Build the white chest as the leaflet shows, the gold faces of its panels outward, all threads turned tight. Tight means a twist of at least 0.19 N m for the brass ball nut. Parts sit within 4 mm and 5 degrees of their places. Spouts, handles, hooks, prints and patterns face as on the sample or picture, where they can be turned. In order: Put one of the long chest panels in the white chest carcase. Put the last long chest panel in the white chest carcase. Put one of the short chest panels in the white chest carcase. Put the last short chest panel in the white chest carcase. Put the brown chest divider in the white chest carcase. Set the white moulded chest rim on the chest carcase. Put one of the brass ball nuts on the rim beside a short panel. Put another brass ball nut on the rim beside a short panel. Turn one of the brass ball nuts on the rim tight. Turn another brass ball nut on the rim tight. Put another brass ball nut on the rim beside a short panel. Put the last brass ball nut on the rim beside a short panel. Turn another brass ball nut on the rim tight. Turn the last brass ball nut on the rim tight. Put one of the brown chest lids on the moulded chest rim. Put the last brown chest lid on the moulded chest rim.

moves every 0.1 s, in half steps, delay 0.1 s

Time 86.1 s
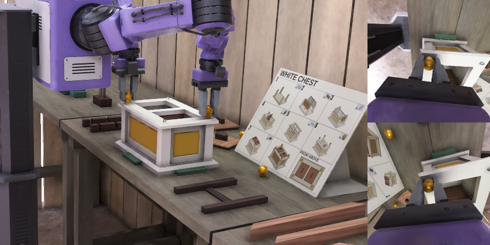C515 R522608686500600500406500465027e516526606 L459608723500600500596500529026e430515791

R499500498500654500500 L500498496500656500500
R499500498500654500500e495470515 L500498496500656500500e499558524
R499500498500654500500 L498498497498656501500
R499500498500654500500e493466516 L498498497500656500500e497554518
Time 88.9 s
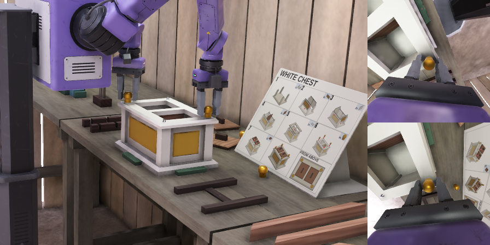C515 R522609685500600500592500539038e506497625 L459608722500600500401500514037e427553800

R500500500500370500500e526542458 L499500498500368500500
R499500498500356500500 L499500498500352500500
R500500500500348500500e527556453 L500500500500346500500e503454498
R500500500500346500500 L500500500500344500500
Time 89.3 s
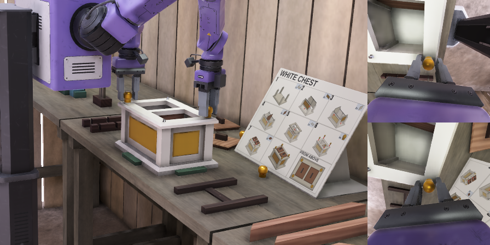C515 R522609686500600500551500586038e509502621 L459608722500600500413500451037e428547800

R500500500500346500500e522556459 L500498500500344500500e505456497
R500498500500348500500 L500498500500344500500
R500500500500348500500e518550468 L500498500500344500500e503454493
R500500500500348500500 L500500500500344500500
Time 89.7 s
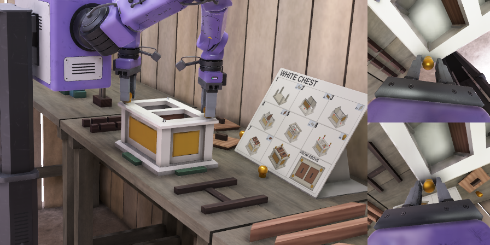C515 R522609686500600500468500595038e513510614 L459608722500600500481500402037e429539799

R500500500500346500500e512546474 L500500500500344500500e505454492
R500500500500346500500 L500500500500344500500
R500500500500346500500e508542479 L500500500498344501500e503454489
R500500500500346500500 L498500501498344501500
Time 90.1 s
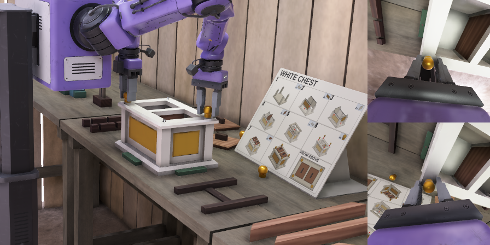C515 R522609686500600500408500538038e515517610 L459608722501600500563500422037e429531797

R500500500500346500500 L500500500498344501500e501452483
R500500500500346500500 L500500500501344502500
R500500500500348500500e505534485 L500500500501344502500e504450476
R500500500500346500500 L500498500500344500500
